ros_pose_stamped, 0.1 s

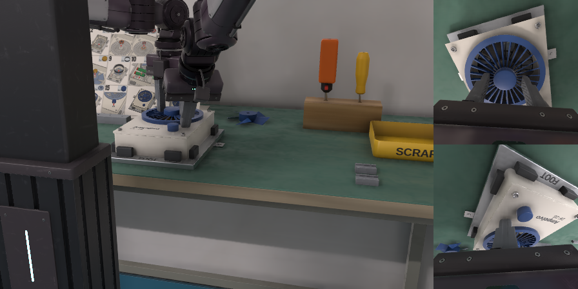R 246 -99 77, 38 30 -88, -52 85 6, 0. L 323 -43 84, 0 0 -100, -34 -94 0, 56. Base. Camera -676 -403 337, 92 24 -31, 25 -97 0
right_pose: {position: {x: 0.2465, y: -0.0992, z: 0.0771}, orientation: {x: -0.252, y: 0.935, z: 0.096, w: 0.231}}
right_gripper: {position: 0.0000}
left_pose: {position: {x: 0.3228, y: -0.0427, z: 0.0842}, orientation: {x: -0.985, y: 0.171, z: -0.001, w: 0.000}}
left_gripper: {position: 0.0556}
base: {forward: 0.0000, left: 0.0000, turn_left: 0.000}

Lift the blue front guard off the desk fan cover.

right_pose: {position: {x: 0.2458, y: -0.0991, z: 0.0699}, orientation: {x: -0.252, y: 0.936, z: 0.096, w: 0.225}}
left_pose: {position: {x: 0.3240, y: -0.0423, z: 0.0838}, orientation: {x: -0.985, y: 0.171, z: 0.000, w: 0.000}}
left_gripper: {position: 0.0157}
base: {forward: 0.0001, left: 0.0001, turn_left: 0.000}
